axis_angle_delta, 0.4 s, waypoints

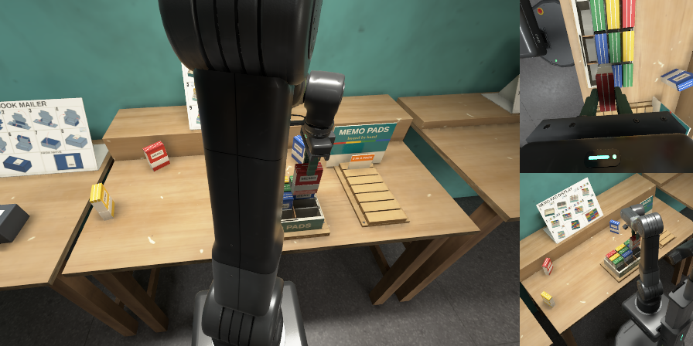R 394 -200 237, 5 0 -100, 100 0 5, 30. Base. Head -6 44. Camera -88 -10 698, 71 -8 -70, -11 -99 0

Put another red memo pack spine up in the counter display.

position: -0.6 -1.0 0.0; rotation: -0.83 0.53 -0.19 0.4; gripper: 2.4
base: 0.0 0.0 0.0
head: 0.1 0.0
